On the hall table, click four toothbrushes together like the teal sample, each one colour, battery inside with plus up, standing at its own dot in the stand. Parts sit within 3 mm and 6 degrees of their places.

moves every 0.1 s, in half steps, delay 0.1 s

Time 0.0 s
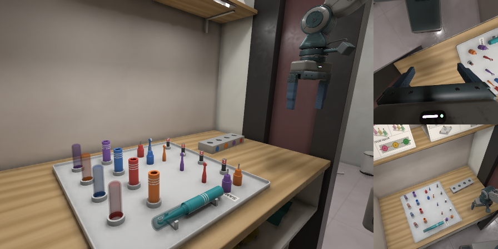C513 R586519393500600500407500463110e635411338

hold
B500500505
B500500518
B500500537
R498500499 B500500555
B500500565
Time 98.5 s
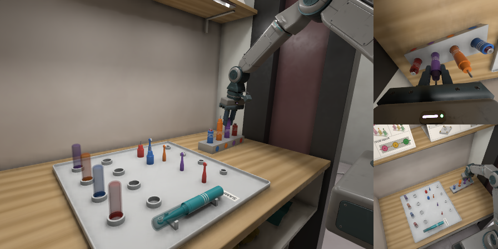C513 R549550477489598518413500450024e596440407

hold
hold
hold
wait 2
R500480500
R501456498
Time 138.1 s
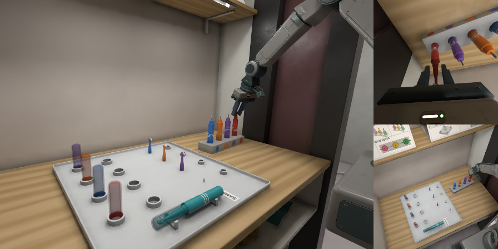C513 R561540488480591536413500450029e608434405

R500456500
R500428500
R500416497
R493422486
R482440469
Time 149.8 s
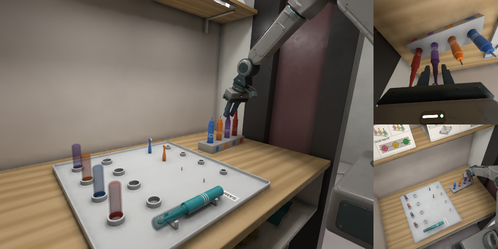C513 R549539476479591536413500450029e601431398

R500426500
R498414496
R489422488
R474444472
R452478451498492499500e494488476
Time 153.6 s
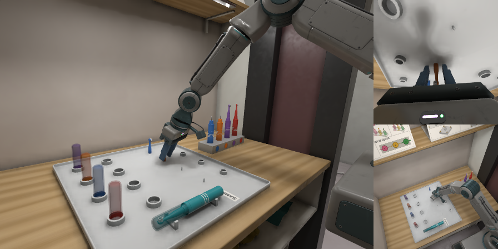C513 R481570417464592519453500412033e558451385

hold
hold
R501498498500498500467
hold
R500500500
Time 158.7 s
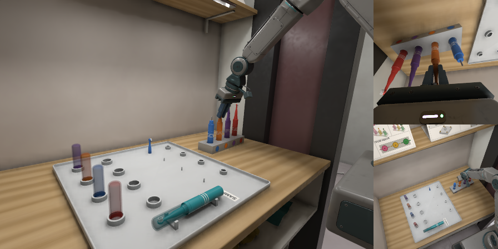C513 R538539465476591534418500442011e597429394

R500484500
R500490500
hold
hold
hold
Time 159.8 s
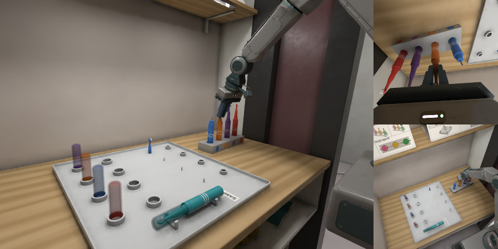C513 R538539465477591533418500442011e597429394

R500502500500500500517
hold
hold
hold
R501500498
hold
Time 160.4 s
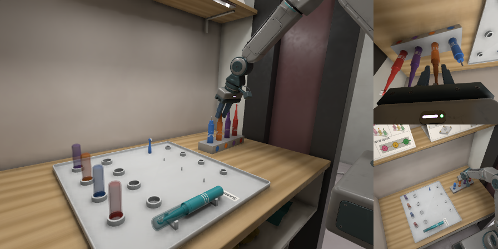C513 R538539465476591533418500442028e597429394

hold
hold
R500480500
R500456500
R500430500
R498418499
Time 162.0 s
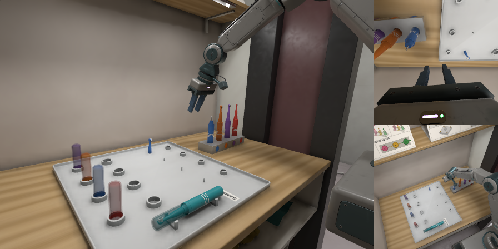C513 R504533448470592527432500426032e586431391

R410554454502476501500
R409556456502474501500
R410556457500480500500
R418554461500486500500
R431550467
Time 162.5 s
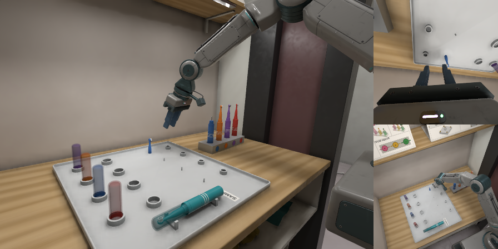C513 R480547437466592521448500415032e570444394

R446544477
R465534491
R482524500
R493514502
hold
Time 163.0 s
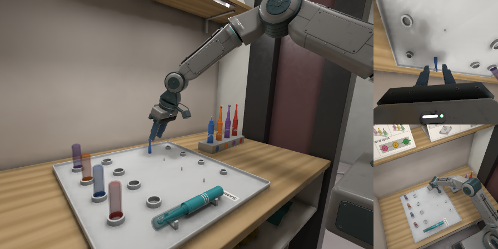C513 R470557433465591520449500414032e560455393

R500500500
hold
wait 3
R496512505
R491526508
R484540510
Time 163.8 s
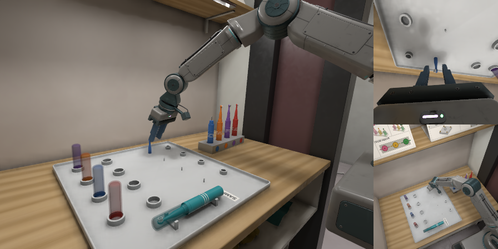C513 R469559433465591521449500414032e559456393

R481542510
R482542511
R484540510
R489532506
R492520503
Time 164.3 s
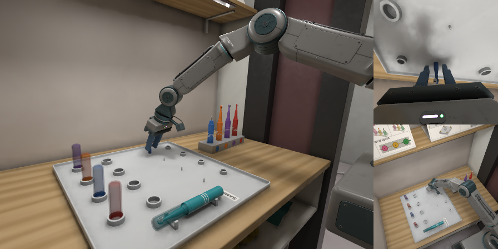C513 R465570436465591520449500414032e554466395

R496508502
hold
hold
R500500500500500500467
hold
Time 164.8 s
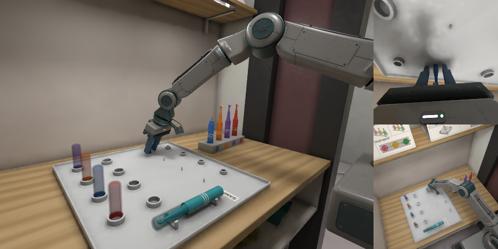C513 R464571436465591521449500414032e553469396

hold
hold
hold
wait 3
R500478500
R504454501
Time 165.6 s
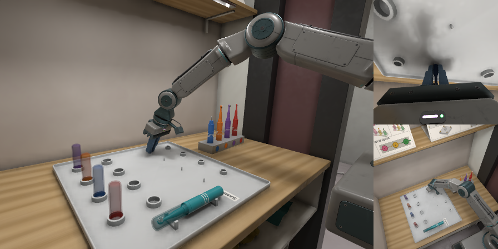C513 R464571436465591521449500414012e553469396

R520430504
R541420511500502500500
R565422519500508500500
R587434525498516499500e564422500
R600444528498518499500
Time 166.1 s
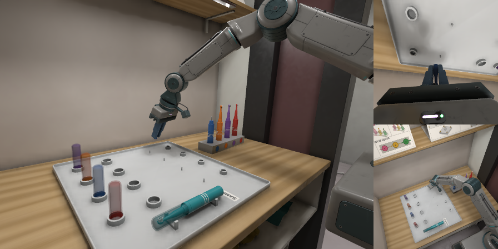C513 R472555438465591522447500415012e561455395

R603448528500516500500
R603450528500516500500
R601448527498516499500
R601448529498514499500
R601450529500514500500
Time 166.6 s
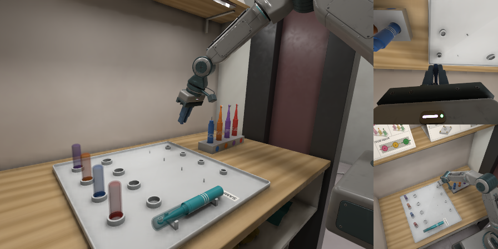C513 R495542445468591526436500423012e579437393

R597452526500516500500
R588458523498518499500
R574472522498512499500
R558488516500506500500
R535506509
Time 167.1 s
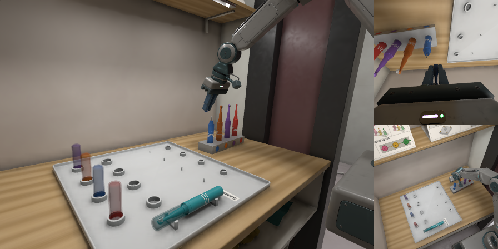C513 R520530452472591530426499433012e594426388

R515516505
R503516503
hold
hold
hold
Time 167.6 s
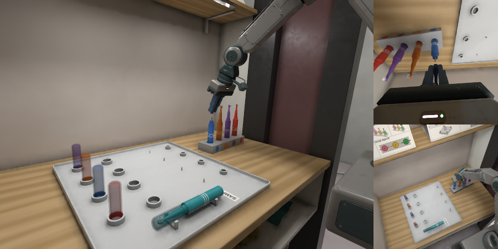C513 R526532453472591530425499434012e596426388

hold
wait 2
R500510500
R500520500
R500522500
R502520501
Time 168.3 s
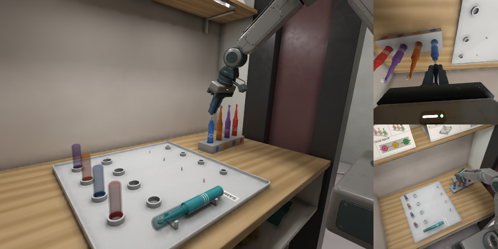C513 R526533453472591530425499433012e595426389

R502518501
R500520500
R498526499
R498530499
R501524498
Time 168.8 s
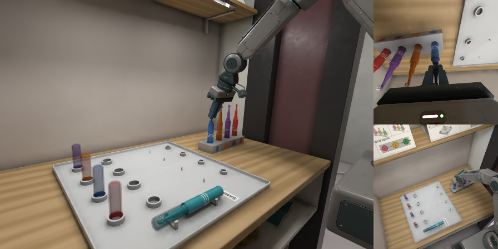C513 R526538454472591531425499434012e593428390

hold
hold
R501504498
R500494500
R500488500
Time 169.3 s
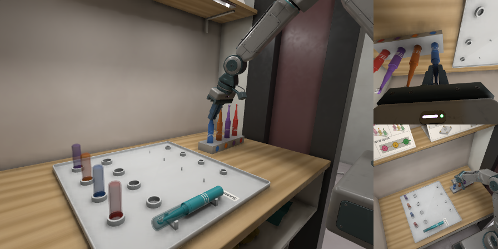C513 R526539453472591531425500433012e593428391

R500486500
R500490500
R500496500
hold
hold
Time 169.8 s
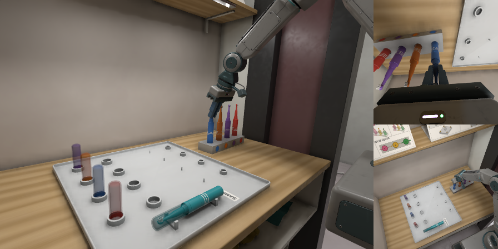C513 R526537453472591530425499433012e594428390

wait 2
R500506500
R500512500
R500512500
R500508500
hold
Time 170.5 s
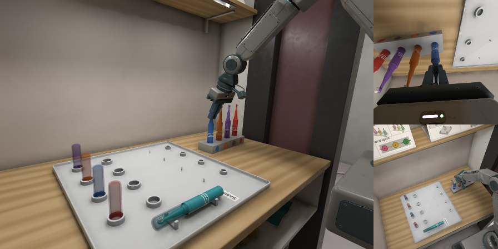C513 R526539453472591530425499433012e593428391

R502504501498502499517
hold
R500502500500500500500
hold
hold
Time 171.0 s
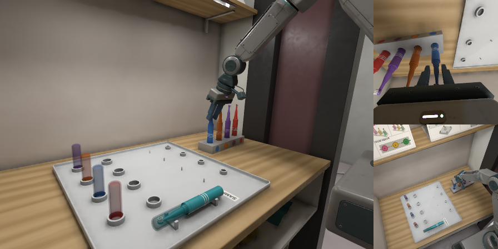C513 R526540453473591530425500434029e593429391

hold
R500480500
R500458500
R502432501
R500418497
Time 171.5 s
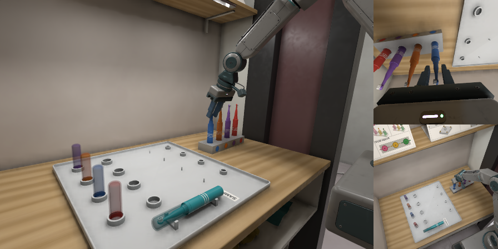C513 R526536453473591530425500434029e594427389

R495422488
R487440473500498500500
R475468452500490500500
R465492433500482500500
R460512418500478500500
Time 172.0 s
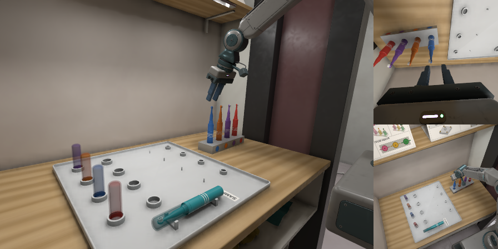C513 R524519450472591530426500433029e599421381

R456522407500478500516e492496482
R453526401500478500500
R453524401502478501500
R453524401502478501500
R452524400499480502500
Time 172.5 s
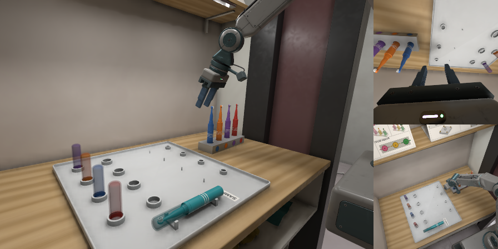C513 R513523427467591525440500420045e596420376

R453524401499480502500
R453524401500478500500
R453524401500478500500
R453524401499478502500
R453526401499478502500
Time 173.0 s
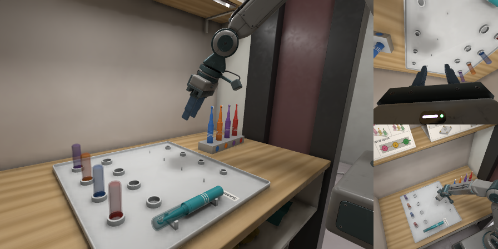C513 R499530398462591517458500409045e588421370

R453524401502478501500
R453524401502478501500
R453524401499478502500
R455524403499478502500
R453524401502478501500
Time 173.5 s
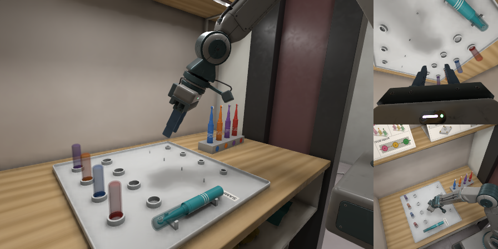C513 R487537372458590509477500403045e577424364

R453524399502480501500
R455522403499478502500
R460522415499478502500
R463522426500478500500
R466526436502484501500e462530489
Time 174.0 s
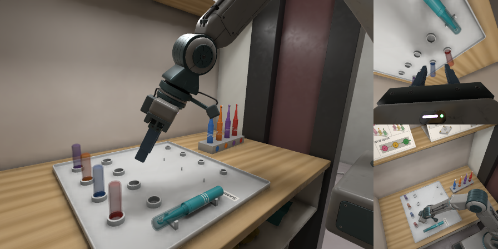C513 R476542349456590502495500400045e566431357

R470528453e465528483
R477528475e472522484
R485522490e479516490
R493514499e490510496
Re498504499
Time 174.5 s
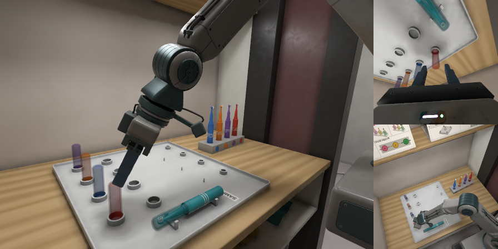C513 R468550337456590499504500400045e557437353

hold
R502498501
hold
hold
hold
R494516500
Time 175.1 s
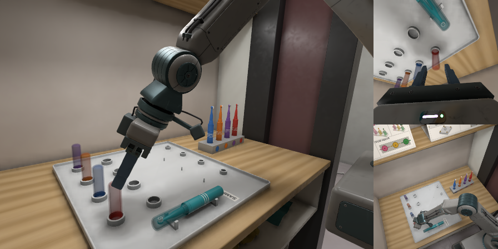C513 R468551337456590499503500400045e557438353

R489532501
R482544500
R479544500
R482536500
R489526501
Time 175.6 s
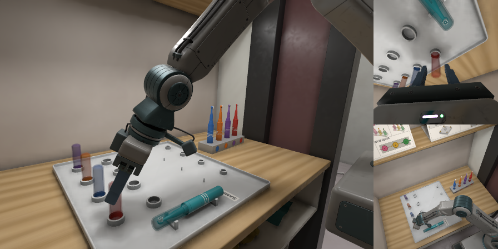C513 R464560337456590499503500400045e552443352

R494512500
hold
hold
R500500500500500500460
R500500500500500500460
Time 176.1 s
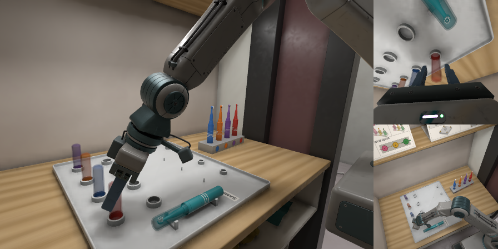C513 R463562337456590499503500400042e549446351

R500500500498500499473
hold
R500500500500500500500
hold
hold
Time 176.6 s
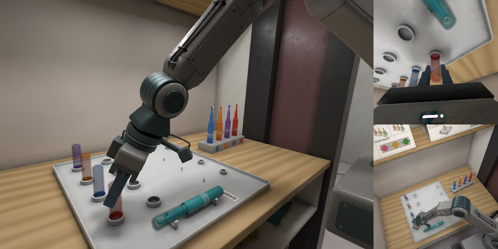C513 R463562337456590498503500400024e549446352

hold
R502478501
R503456505
R516438524
R532432549
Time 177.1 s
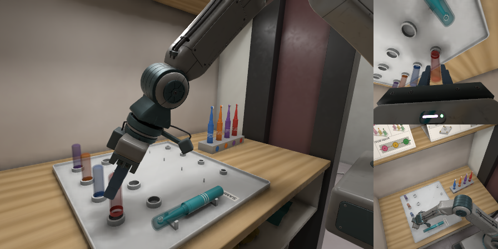C513 R463556338456590499503500400024e551444353

R546436572
R554446584500502500500
R556458588500514500500
R555464590500526500500
R556466591498532499500
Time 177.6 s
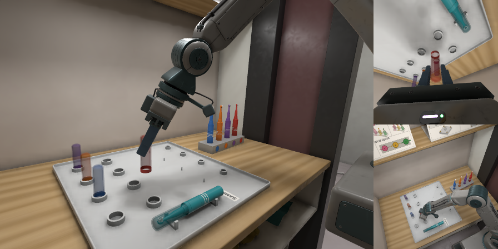C513 R476542358456590501497500400024e567432364

R558468598498532499500
R561470600500530500500
R563472599501526498500
R562472596501522498500
R563472599500520500500
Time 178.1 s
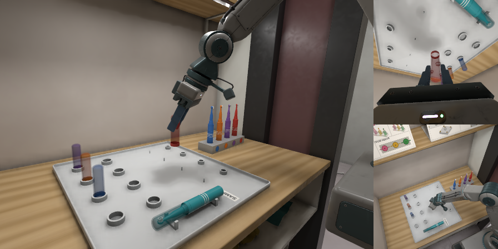C513 R491534383458590512471500404024e581423367

R560472599500520500500
R561472598500520500500
R561472598501520498500
R563472599501520498500
R563472599500520500500
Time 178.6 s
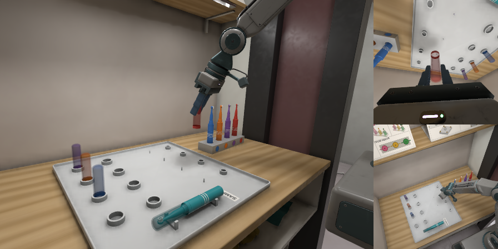C513 R508526408461590520454500411024e595419371

R561472598500520500500
R562472596500520500500e537496521
R561472598500520500500
R563474599500520500500
R561472598500520500500
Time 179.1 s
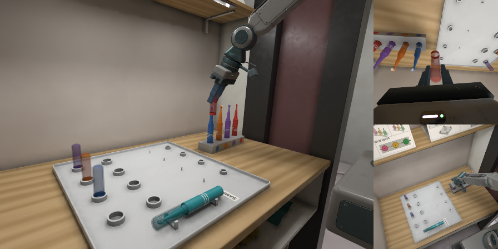C513 R524519434465590526439499421024e605417376

R562472596501520498500
R562472596500522500500
R563474599500526500500
R563476599500532500500
R561478592501534498500
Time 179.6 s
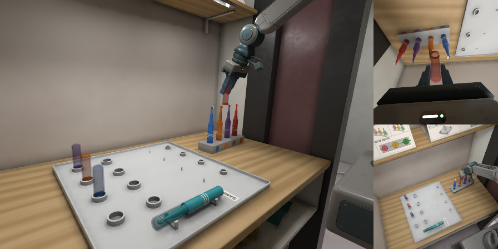C513 R540512460471590533424499435024e610419381

R557480587501532498500
R556484588500522500500
R556488591
R551500578
R540510561
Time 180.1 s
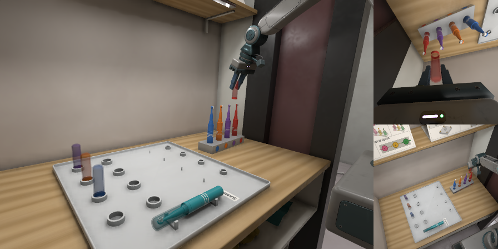C513 R556508483478590537413499451024e611422389

R522518535
R510522516
R502516504
hold
hold
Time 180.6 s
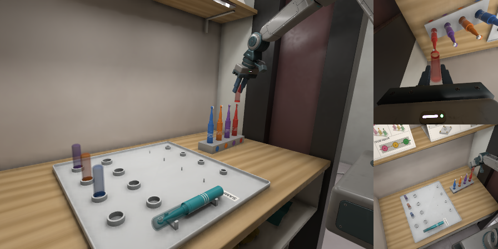C513 R560512490478590538413499451024e613426396

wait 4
R500506500
R499514502
R499520502
R500522500
R503532500
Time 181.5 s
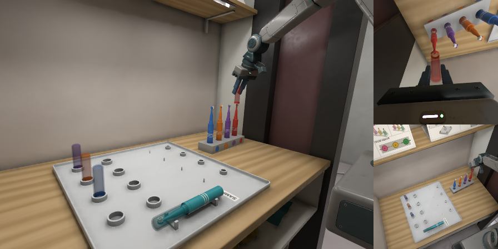C513 R560514490478590538413499451024e613427397

R502544501
R500552500
R500552500
R500552500e499518520
R500550500e497518521
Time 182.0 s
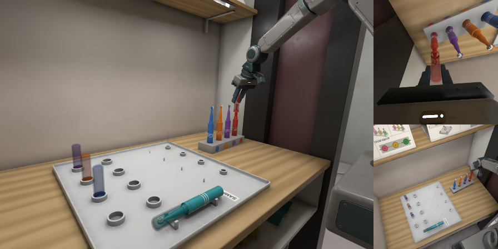C513 R560524490478590538413500451024e611430400

R500542500
R500530500
R501516498
hold
R500514500
